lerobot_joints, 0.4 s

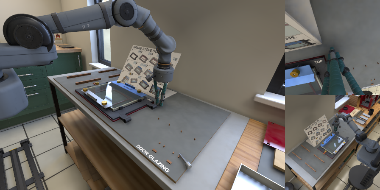R joints -4 22 65 61 -14 58 -66, 695 -143 28, 6 0 -100, 51 -86 3, 18. Torso joints 789. Base. Camera 123 -526 385, 67 61 -43, 69 -72 7
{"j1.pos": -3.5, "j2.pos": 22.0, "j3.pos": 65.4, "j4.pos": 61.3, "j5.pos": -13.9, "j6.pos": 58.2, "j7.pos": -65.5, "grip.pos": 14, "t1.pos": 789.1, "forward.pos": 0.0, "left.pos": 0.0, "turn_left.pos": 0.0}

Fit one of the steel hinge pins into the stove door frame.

{"j1.pos": -4.9, "j2.pos": 24.1, "j3.pos": 63.5, "j4.pos": 65.9, "j5.pos": -13.0, "j6.pos": 55.2, "j7.pos": -65.6, "grip.pos": 0, "t1.pos": 789.1, "forward.pos": 0.0, "left.pos": 0.0, "turn_left.pos": 0.0}
